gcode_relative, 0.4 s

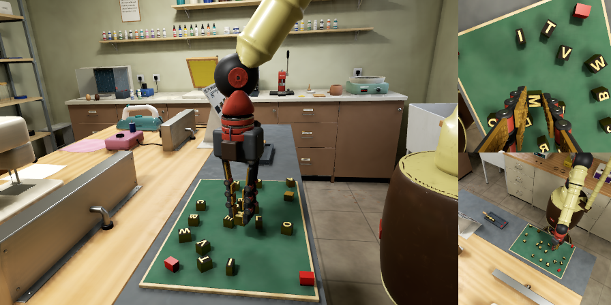R 482 267 84, -1 0 -100, 100 3 -1, 23. Base. Camera 246 772 400, 43 -84 -32, -89 -45 -4

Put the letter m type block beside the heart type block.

G91 G1 X28.3 Y-85.5 Z12.5 A0.4 B-0.4 C0.6 S17.6
